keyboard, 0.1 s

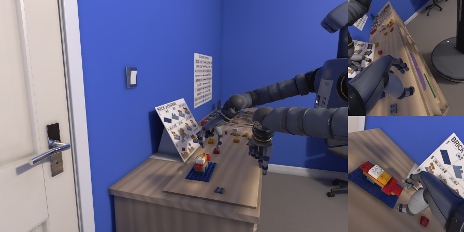R 162 334 1059, -1 100 0, -97 -1 24, 50, tips 15 14 124, 24 79 125, 7 79 125, -10 42 59, -22 40 54. L 313 338 810, 0 100 0, -28 0 -96, 46, tips 15 -16 124, 23 -77 126, 6 -77 125, -10 -41 66, -22 -39 59. Base. Camera 440, 0 18 98, 100 1 0

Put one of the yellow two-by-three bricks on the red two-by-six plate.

R> d18 f1 w23 q7
